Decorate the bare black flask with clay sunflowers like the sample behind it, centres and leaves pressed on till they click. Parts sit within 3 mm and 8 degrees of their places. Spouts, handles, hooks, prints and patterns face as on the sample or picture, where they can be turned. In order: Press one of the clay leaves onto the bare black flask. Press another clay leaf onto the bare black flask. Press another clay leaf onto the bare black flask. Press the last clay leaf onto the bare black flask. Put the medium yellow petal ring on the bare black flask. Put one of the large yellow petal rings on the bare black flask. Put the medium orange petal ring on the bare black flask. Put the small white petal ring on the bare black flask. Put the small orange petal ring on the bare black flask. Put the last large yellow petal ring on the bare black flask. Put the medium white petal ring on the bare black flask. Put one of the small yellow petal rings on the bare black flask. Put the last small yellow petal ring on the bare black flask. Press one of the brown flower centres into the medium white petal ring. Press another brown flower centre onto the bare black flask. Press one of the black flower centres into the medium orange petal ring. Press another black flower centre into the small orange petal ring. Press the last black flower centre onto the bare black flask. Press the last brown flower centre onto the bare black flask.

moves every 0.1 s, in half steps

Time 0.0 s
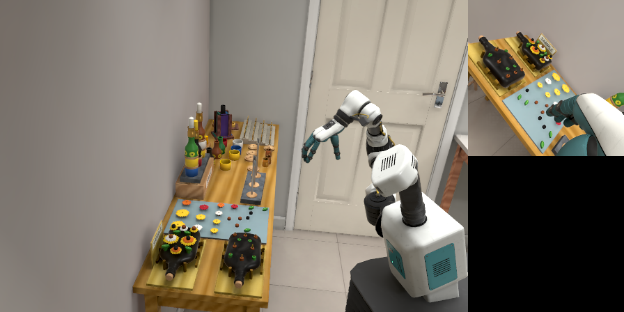C526 R585673597500600500402500478096t515488623i521606624m504606625r487607622l472604602e652681640

R502494496
Rm500498500
Ri498500500m500481499r500489501l500498501
Ri496500500m500456485r500458494l502476507
Ri495500500m502444462r502436467l506446496
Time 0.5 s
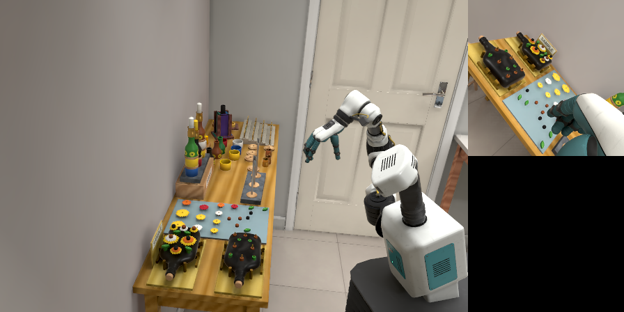C526 R585673597500600500402500478087t515488623i518605624m504573618r487578620l473590608e652681640

Rm502458456r503448447l507438468
Ri498500500m502482468r502476456l504462454
Rm501496486l502488462
Rm500499494l500500484
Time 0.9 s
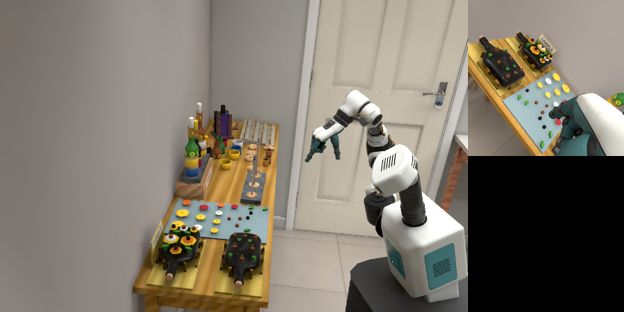C526 R585673597500600500402500478072t515488623i516605624m506544578r490540571l478539563e652681640

Rm500500496r500501495l501500494
R504492496m500500497r500500498e488506506
R504486498r500500498e488500508
R506476498500500502500r500500498e484492510
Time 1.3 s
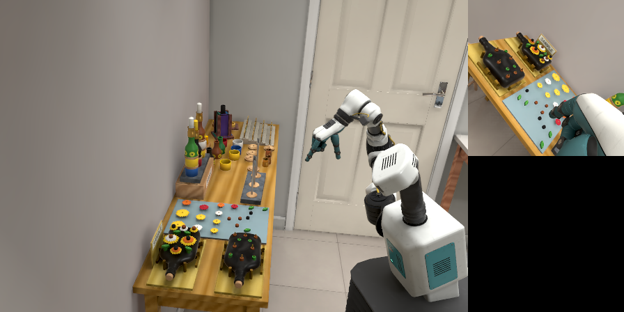C526 R585672597500600500402500478072t515488623i516605624m506544575r490540568l479539560e652680640

R506468496r500500498e478486514
R506460496e468480517
R504454496e458476519
R504446496e472462516
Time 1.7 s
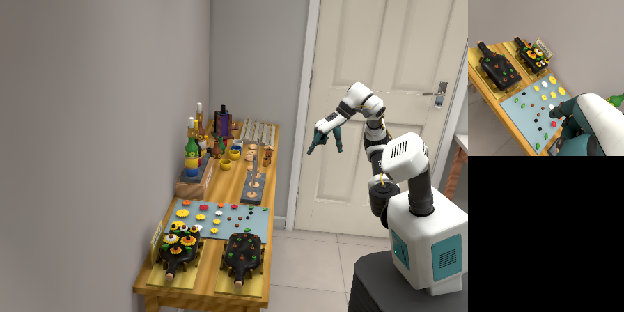C526 R586664597499600500403499478072t515488623i516605624m506544575r490540566l479539559e648676643

R504438496500500502500e508440506
R514428496500500504500e552420493
R522424498500500506500e550430495
R528424500498500508500e532446503
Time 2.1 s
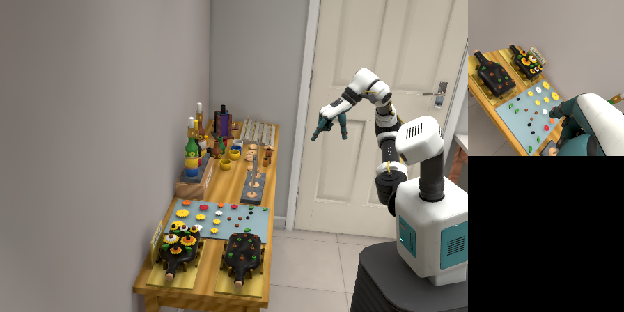C526 R588653598497600500402497478072t515488623i516605624m506544575r490540566l479539559e657661642

R524434500498500508500e502470512
R522438502498500508500e500472512
R522440500500500506500e500472512
R524436500500500506500e504466510
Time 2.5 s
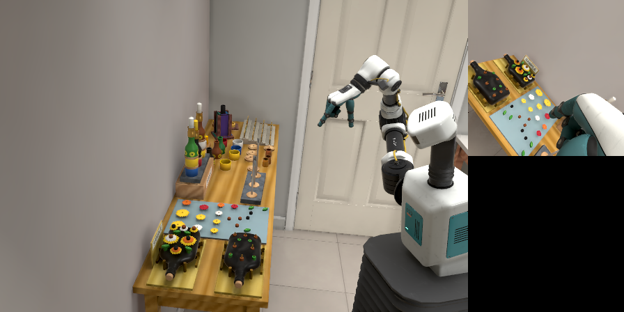C526 R593641599492600498403492478072t515488623i516605624m506544575r490540566l479539559e660653643

R526432500498500508500e506462510
R524436500498500508500e504466508
R522440500498500506500e506466508
R518442498500500504500e504466508
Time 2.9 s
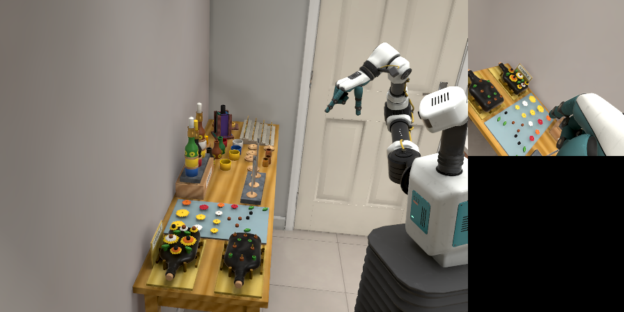C526 R598628600487599497403486478072t515488623i516605624m506544575r490540566l479539559e663645644

R520438498500500506500e508460506
R520438498500500506500e500464508
R520436500498500506500e508462506
R518440500498500504500e508462504
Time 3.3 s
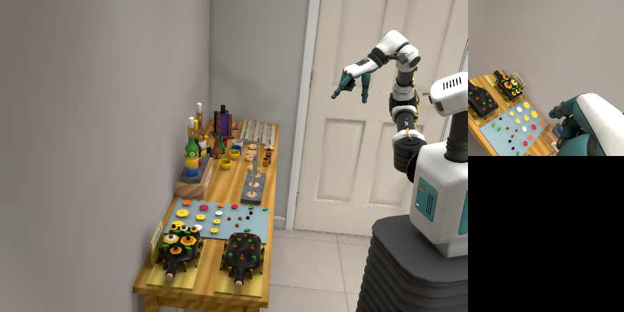C526 R602616601482598496404482478072t515488623i516605624m506544575r490540566l479539559e667636645

R516442498498500504500e506464506
R514446496500500504500e494468510
R514442498500500504500e502464506
R514444498500500504500e494466508
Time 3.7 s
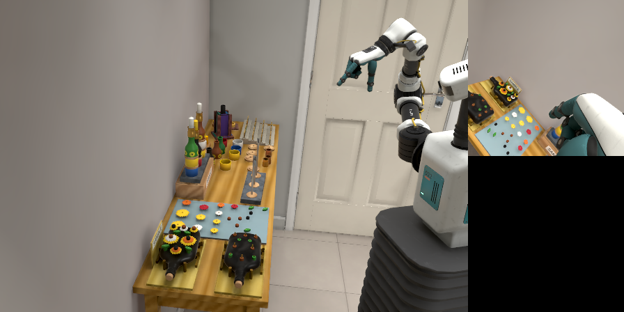C526 R605605602480598495405479478072t515488623i516605624m506544575r490540566l479539559e670628645

R514442498500500504500e500462506
R512442496500500504500e500462506
R512440498e498460506
R512440496498500504500e492462508
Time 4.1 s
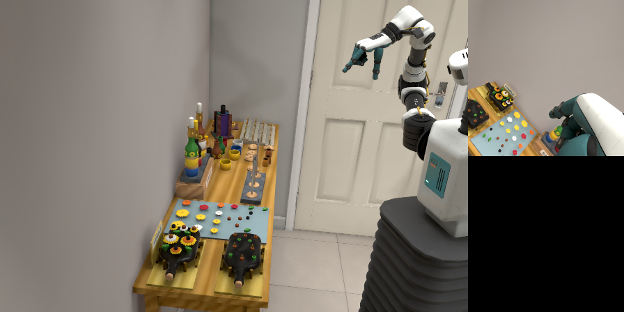C526 R608596602477597495405477479072t515488623i516605624m506544575r490540566l479539559e672619646

R508444496e490464508
R508444496e504460502
R508446496500500502500e498460504
R508446496e490464508
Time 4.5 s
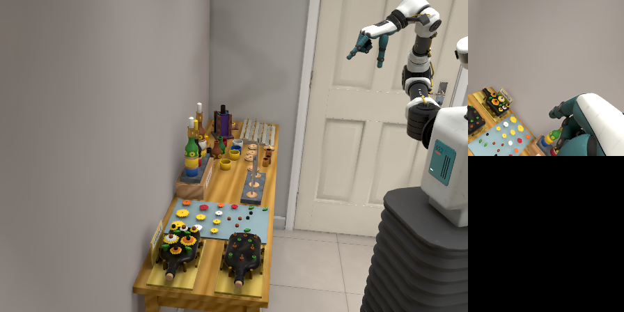C526 R610585603475597494406474479072t515488623i516605624m506544575r490540566l479539559e674610646

R506446496500500502500e490464506
R504446496500500502500e492462506
R504448496e484464508
R504454494e452476515
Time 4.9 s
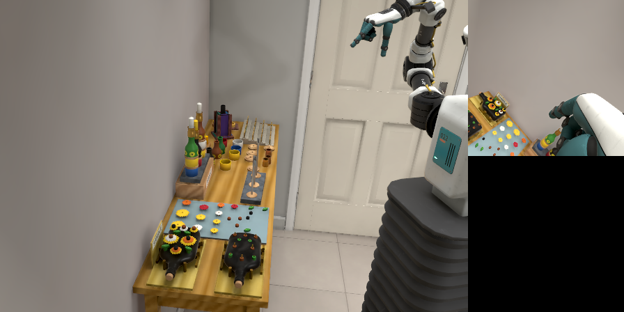C526 R611576603474596494406473479072t515488623i516605624m506544575r490540566l479539559e674602647

R502462494e364496524
R498470494e380500518
R494478494e442494505
Re502496500
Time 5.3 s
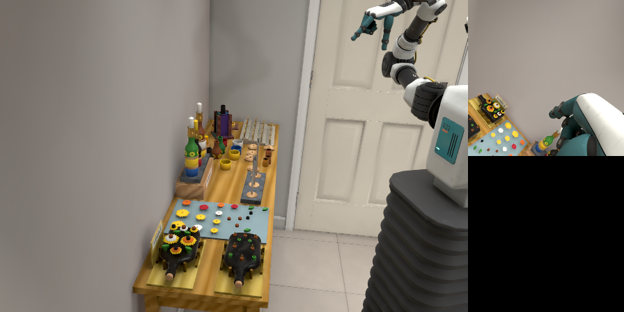C526 R611571603474596494406473479072t515488623i516605624m506544575r490540566l479539559e657600650

hold
hold
hold
hold
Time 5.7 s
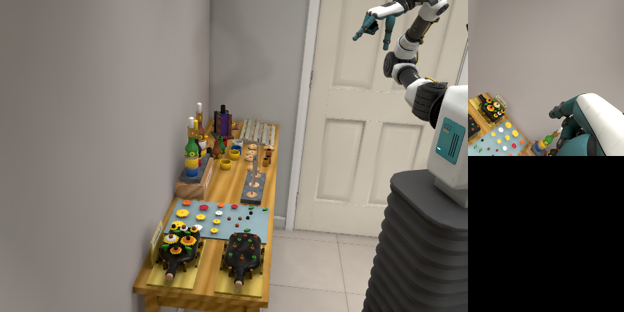C526 R612571603474596494406473479072t515488623i516605624m506544575r490540566l479539559e657600650

R496492494500500500500
B500499502
B499495509
B497490518
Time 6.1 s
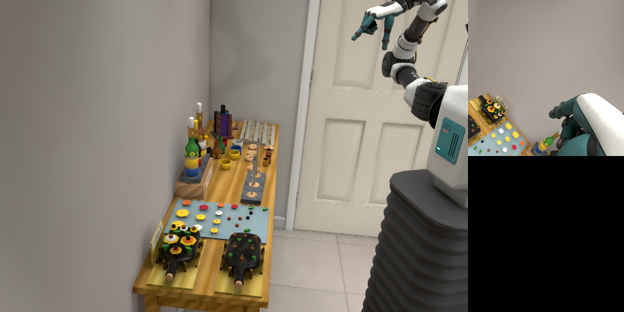C526 R611571603474596494406473478072t515488623i516605624m506544575r490540566l479539559e656600650

R498494500 B495484528
Re498502500 B493479537
B492474546
B491471553
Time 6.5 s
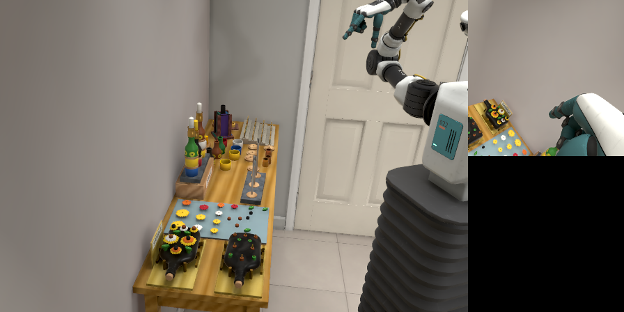C526 R602571606475596490410473467072t515488623i516605624m506544575r490540566l479539559e643601657

B491467559
B490464564
B490462569
B490461571
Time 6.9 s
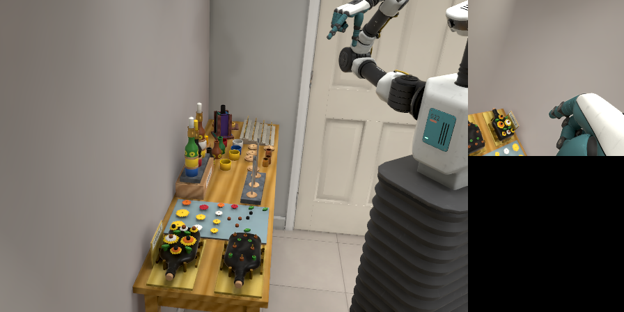C526 R590571608477596486416473453072t515488623i516605624m506544575r490540566l479539559e620600666

B490459573
B489460572
B489461570
B490463566
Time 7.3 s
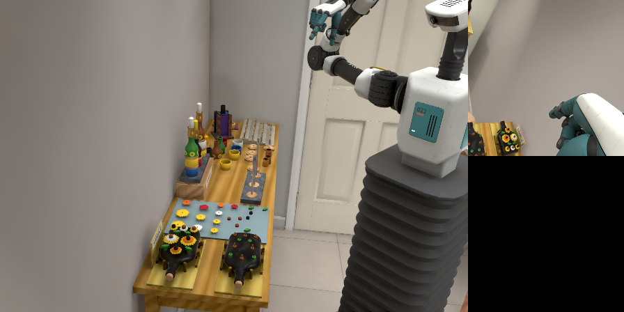C526 R572571607480596481430473434072t515488623i516605624m506544575r490540566l479539559e591600670

B491465563
B491468557
B492472551
B493477542
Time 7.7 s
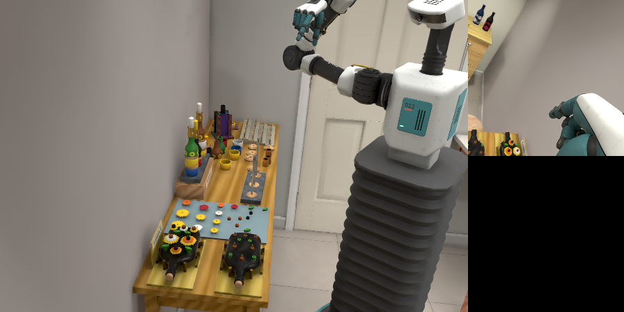C526 R560572604484596478441473424072t515488623i516605624m506544575r490540566l479539559e568600669

B494482533
B495486525
B498492515
hold
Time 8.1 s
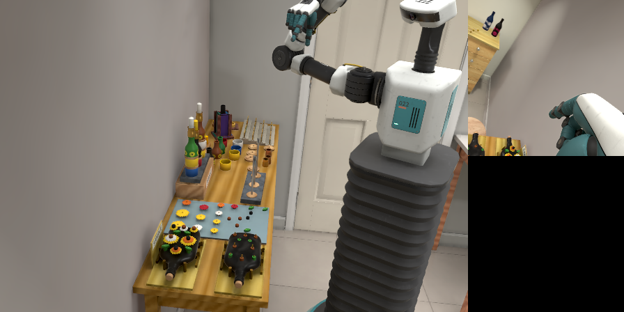C526 R555572602485596477446473420072t515488623i516605624m506544575r490540566l479539559e558600667

hold
R506488490
hold
hold
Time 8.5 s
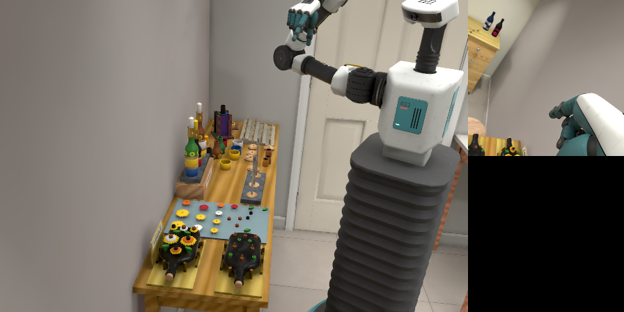C526 R556571601485596478446473420072t515488623i516605624m506544575r490540566l479539559e558600667

hold
hold
hold
hold
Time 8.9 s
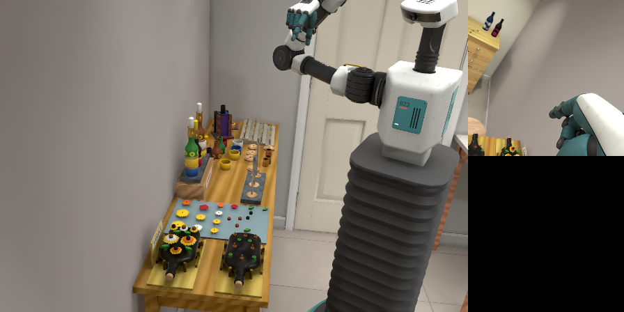C526 R556571602485596477446473420072t515488623i516605624m506544575r490540566l479539559e558600667

hold
R504490496t500502501i500498501e532492525
R504486496t500512501i500489501e561482545
Re553484537
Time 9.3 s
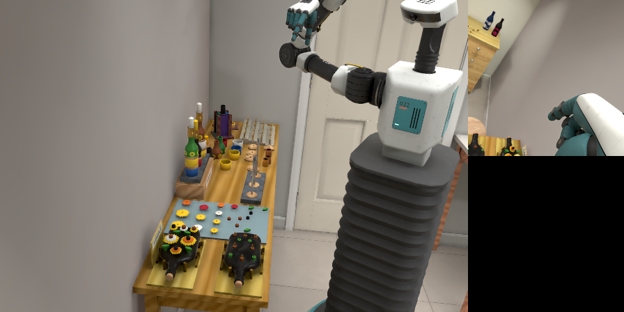C526 R555571602485596478446473420068t515490624i516602625m506544575r490540566l479539559e564599672

Rt500513501i499487498
Ri499487489
Rt500504498i501485483
Rt500506493i501489485
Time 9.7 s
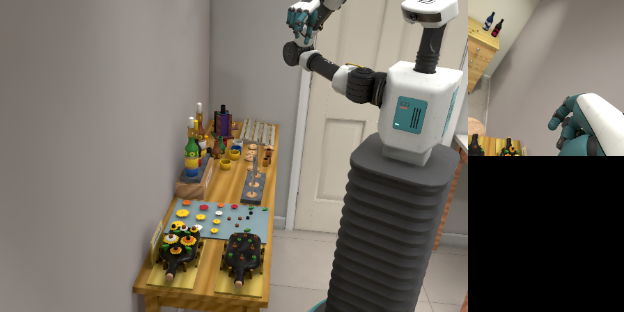C526 R556570602485596478446473420042t515504624i516579612m506544575r490540566l479539559e567597674

Rt500510485i501490492
Rt500510483i501490498
Rt500510488i501490500
Rt501510494i500495500
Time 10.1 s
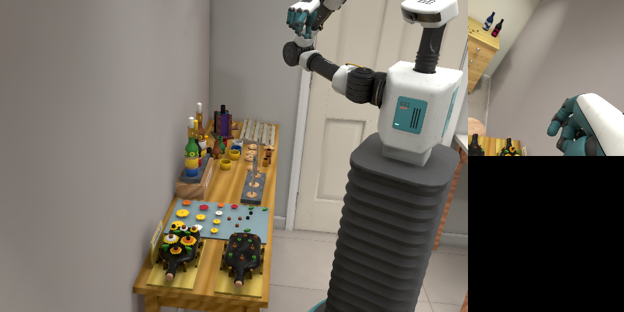C526 R556570602485596477446473420026t516516608i517569608m506544575r490540566l479539559e568598674

Rt501511498i500497500
R500494492t501504500
R494494488502502500500t500501499i501494498m500500498r500501498l500501499
R488494482t500501500i500499500m500500499r500501500l500500501
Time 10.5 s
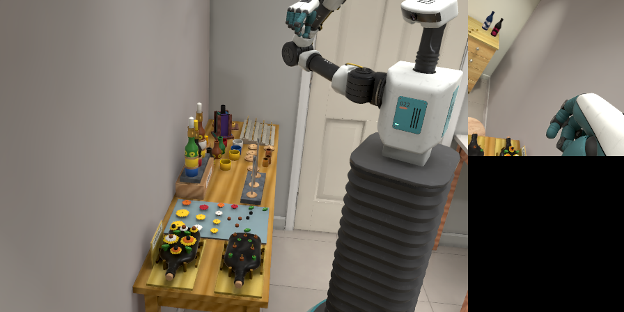C526 R555570601485596478445473421015t517524606i518564607m506544573r490540565l479539559e567597674

R482496476504504500500t501503500m500500501l500500501
R477500468506506498500t501504500m500500501r500500501
R469502461506508498500t501503499i501497499r500500499l500500499
R463506455506508498500t500499500i500501500r500499500l501500500
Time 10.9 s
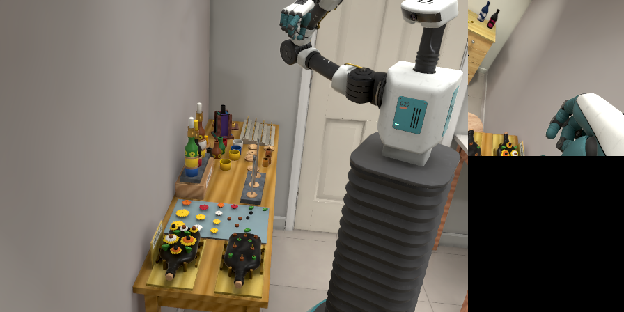C526 R550572597485597482442476422012t517528606i518565607m506544574r490541566l479539560e564595672

R457510447506508498500t500501500i500501500
R453516443508510498500
R451520439508510498500
R451526435506510498500e445510447
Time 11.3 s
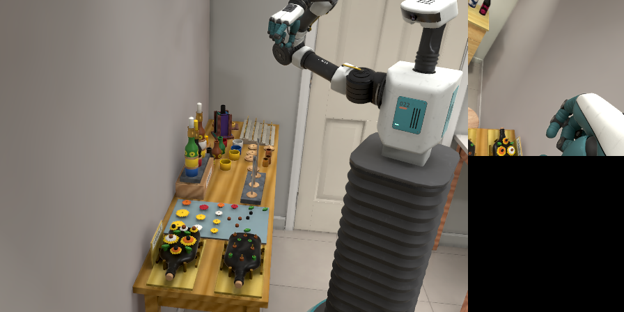C526 R539577586486598488437482425011t517529606i518566607m506544574r490540566l479539560e557593665

R449536431506512498500e433524435
R445546427506512498500e439528435
R447554427506512498500e453528445
R451562427506512498500e457536445
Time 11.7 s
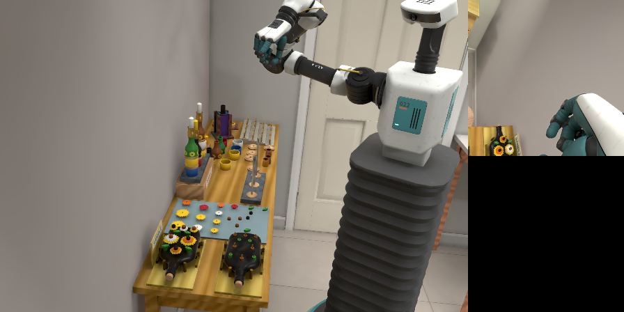C526 R528588573488599493430487430011t517529606i518566607m506544574r490540566l479539560e545597653

R455570429506514498500e461546447
R459578433504514496500e467552449
R465586437502514496500e473560454
R471594445502516496500e481568460
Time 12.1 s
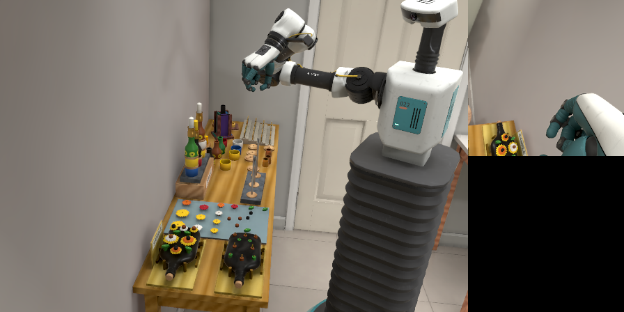C526 R520603562490599496424490435011t517529606i518566607m506544574r490540566l479539560e538607643

R477598452502516496500e487572464
R483598460502516496500e494572472
R489598466500516496500e502574478
R494598474500516496500e508574484
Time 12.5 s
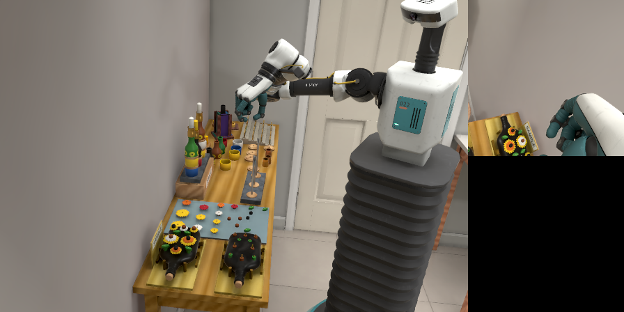C526 R516626554494600498416494445011t517529606i518566607m506544574r490540566l479539560e537622637

R498596484500516496500e516574488
R502594490500518496500e520570496
R506588496500516496500e524566500
R510580502502516496500e526558504
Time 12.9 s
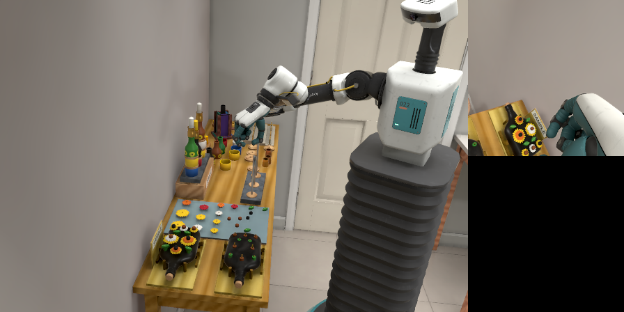C526 R516645554497600499411497455011t517529606i518566607m506544574r490540566l479539560e540637636

R512576506502516496500e528554508
R514566508500514498500e530546511
R514556510500512498500
R514548510502512498500e526532510
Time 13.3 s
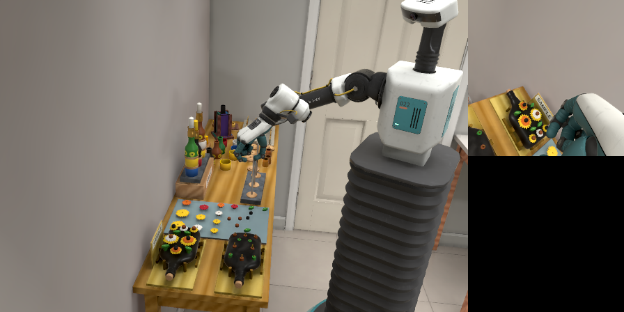C526 R518658556499600499407499463011t517529606i518566607m506544574r490540566l479539560e546645638

R512540510502510498500e524538504
R512534506500508498500
R508522504502506500500e514512508
R506514502502504500500
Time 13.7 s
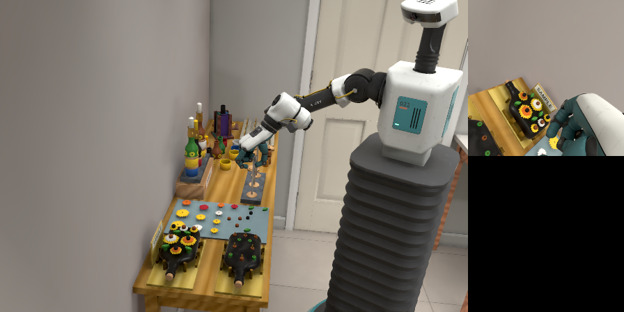C526 R520665559500600500405500469011t517529606i518566607m506544574r490540566l479539560e550650640

hold
hold
hold
hold
R504508496500502500500t500498500i500502500
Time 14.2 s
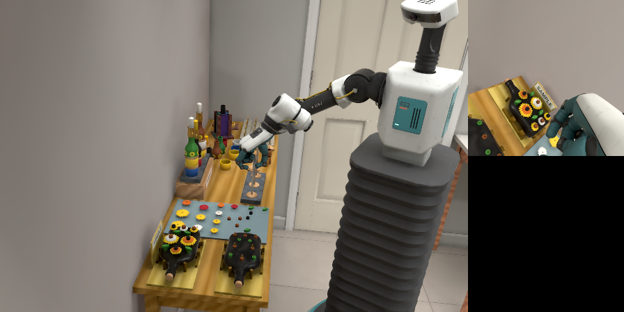C526 R520666559500600500405500470011t517529606i518566607m506544574r490540566l479539560e551653638

R504522498498506500500
R504538502498512500500
R504546506500518500500
R506558512502526500500
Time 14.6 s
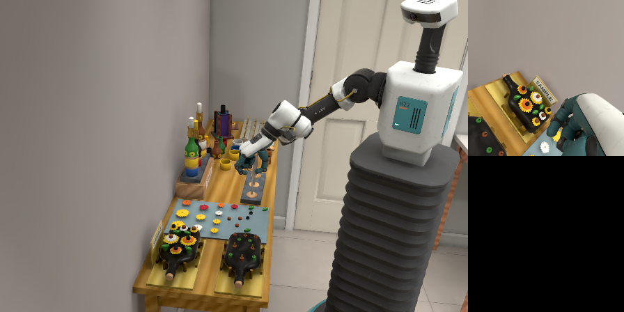C526 R520671560500600499403500475014t517527606i518568607m506544574r490540566l479539560e560666634

R508566516502532500500
R508574520502538500500
R508580522500540500500
R506584524500540500500
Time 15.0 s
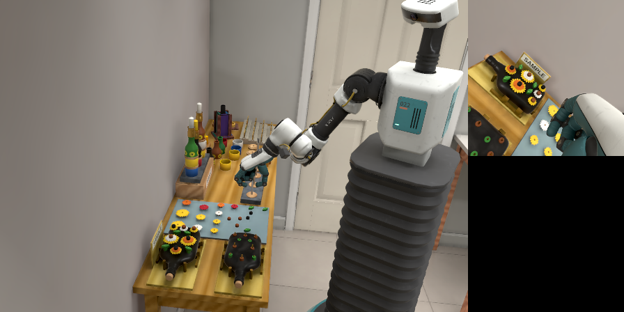C526 R521685563501600500400501498014t517527606i518568607m506544574r490540566l479539560e577680625

R506590524502540500500
R506590524502542502500
R508592524500542502500
R508590524500540502500
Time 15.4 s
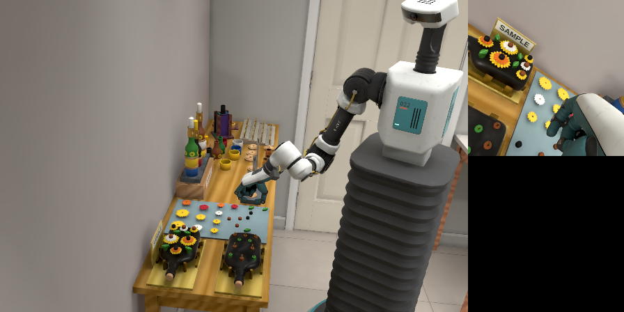C526 R522706569500600500405500530014t517527606i518568607m506544574r490540566l479539560e590686623

R506590524500540500500
R506586522500538500500
R506580520500534500500
R504576516500530500500
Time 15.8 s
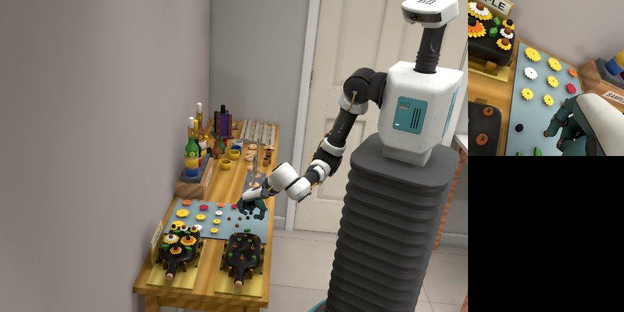C526 R523724574500600499416500554014t517527606i518568607m506544574r490540566l479539560e597688621

R504570512500524500500
R502560506500516500500
R502552504500508500500
R502540500
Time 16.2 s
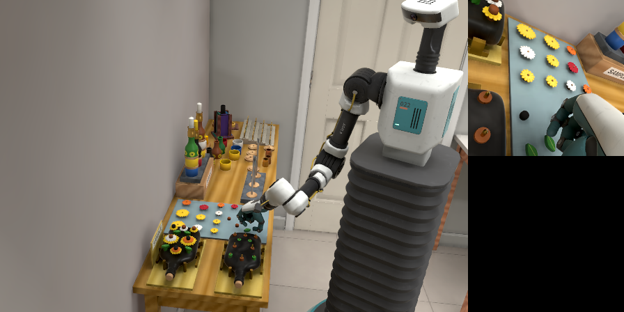C526 R523738576500600499423501564014t517527606i518568607m506544574r490540566l479539560e599689618

R502530500
R502514498
hold
hold
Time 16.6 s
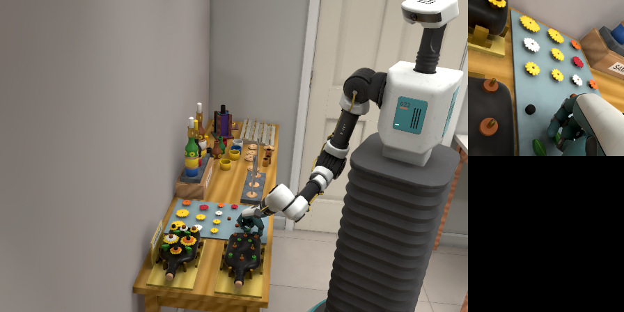C526 R523742576500600499423501564014t517527606i518568607m506544574r490540566l479539560e600689618

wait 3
R500494498
hold
hold
R502498498
hold
hold
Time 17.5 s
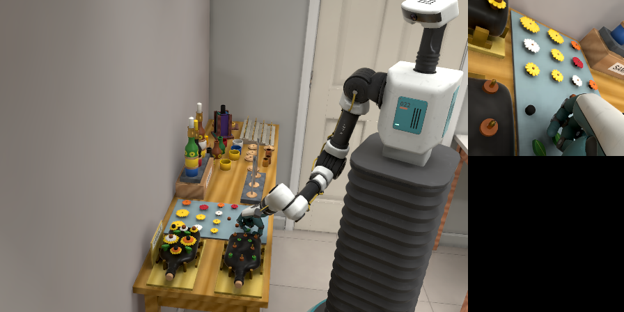C526 R523742576500600499423501564014t517527606i518568607m506544574r490540566l479539560e600689618

R500512500502502500500
R500526502
R500526502
R500516502
